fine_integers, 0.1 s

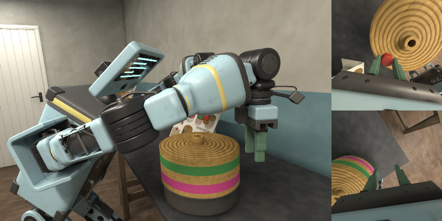R 635 -251 1065, 0 0 -100, 18 -98 0, 45. L 523 55 1092, 0 1 -100, -82 -58 0, 32. Base. Camera 513 -743 1267, -18 97 -18, 98 17 -6
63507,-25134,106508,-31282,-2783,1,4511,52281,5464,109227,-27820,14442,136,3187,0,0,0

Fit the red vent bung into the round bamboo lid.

63518,-25134,106501,-31278,-2782,-3,4511,50453,478,109227,-27848,14461,116,41,1,-6,0
